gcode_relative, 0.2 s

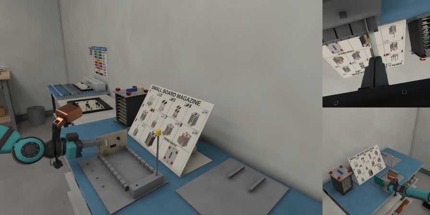R 598 -210 85, 97 -16 -17, 16 99 2, 1. Base. Camera 268 -824 463, 72 61 -32, 66 -75 4

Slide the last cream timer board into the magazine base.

G91 G1 X-7.1 Y1.4 Z12.7 A0.0 B0.0 C0.0 S0.0
